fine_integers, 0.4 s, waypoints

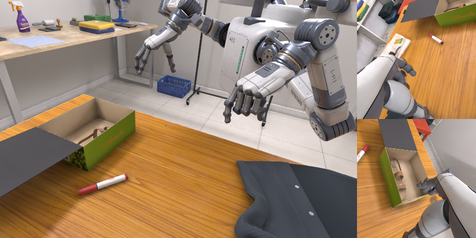R 439 59 254, 0 0 -100, 100 0 0, 96, tips 15 -12 123, 21 106 124, 4 106 125, -13 107 122, -28 104 102. L 313 384 244, 2 2 -100, -100 5 -2, 55, tips 15 3 125, 15 -90 124, 6 -43 74, -10 -41 66, -21 -39 60. Camera 633 733 492, -34 -78 -52, -93 35 8
43890,5932,25355,-22218,-22208,0,9600,1492,-1201,12307,2112,10562,12425,393,10631,12533,-1256,10666,12164,-2816,10434,10224,31264,38380,24379,-21477,22572,5,5509,1503,349,12533,1494,-8980,12384,601,-4341,7438,-1016,-4056,6629,-2124,-3924,5998

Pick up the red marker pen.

43888,5910,25324,-22220,-22205,2,9600,1492,-1200,12307,2112,10562,12425,393,10631,12533,-1256,10666,12164,-2816,10434,10224,37509,36374,21024,-17873,23882,136,3571,1516,-896,11695,1622,-7257,10697,614,-4389,7439,-1020,-4066,6593,-2098,-3932,6010
